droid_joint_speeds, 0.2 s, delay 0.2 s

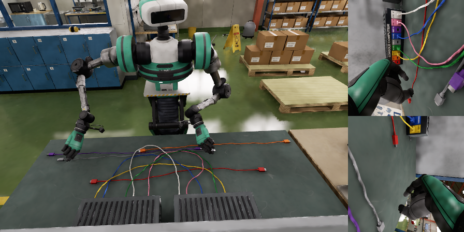R joints -40 71 8 112 -8 -40 34, 401 -512 71, 23 -68 -70, 95 30 1, 12, tips 15 28 124, 15 66 125, 7 44 74, -10 40 66, -21 39 60. L joints -6 29 -34 123 -34 -79 13, 391 227 71, 20 68 -71, -96 27 0, 12, tips 15 -28 124, 15 -66 125, 7 -43 74, -10 -40 66, -22 -39 59. Torso joints 338. Base. Camera 1079 38 795, -81 0 -59, 2 100 -3

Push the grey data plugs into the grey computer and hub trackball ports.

[-0.04, -0.08, 0.04, -0.15, 0.05, -0.21, 0.20, 0.87, 0.000, 0.000, 0.000, 0.000, 0.000, 0.000, 0.000, 0.000, 0.000, 0.000, 0.000, 0.000, 0.000, 0.000, 0.000, -0.14, -0.22, -0.08, -0.11, -0.41, -0.31, 0.37, 0.88, 0.000, 0.000, 0.000, 0.000, 0.000, 0.000, 0.000, 0.000, 0.000, 0.000, 0.000, 0.000, 0.000, 0.000, 0.000, -0.005, 0.000, 0.000, 0.00]
